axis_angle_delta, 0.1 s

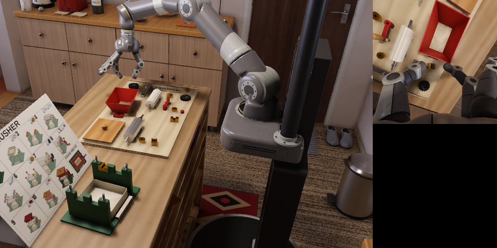R 676 -253 140, -5 26 -96, 90 43 7, 41, tips 0 -33 175, 30 122 159, 0 31 178, -30 124 158. Base. Camera 36 1229 877, 19 -82 -53, -97 -25 4

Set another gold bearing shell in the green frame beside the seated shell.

position: 0.7 -2.8 -3.4; rotation: -0.17 0.17 -0.97 2.1; gripper: 4.2; thumb: 0.0 0.0 0.0; index: 0.0 0.4 -0.3; middle: 0.0 0.0 0.0; ring: 0.0 0.0 0.0
base: 0.0 0.0 0.0
